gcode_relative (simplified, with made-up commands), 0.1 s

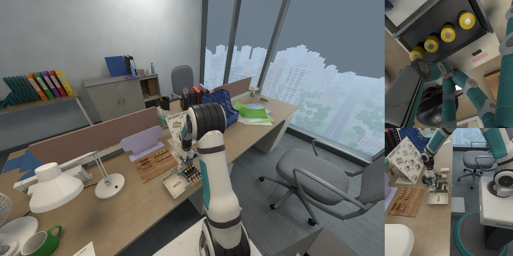R 535 -136 799, -1 -1 -100, 98 18 -1, 6, tips 0 -11 146, 102 -33 138, 7 9 147, -6 9 147, -101 -33 138. Base. Camera 17 141 1550, 68 -42 -60, -52 -85 0

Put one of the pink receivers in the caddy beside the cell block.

G91 G1 X0.7 Y0.6 Z-0.4 A0.0 B0.0 C0.0 S0.0
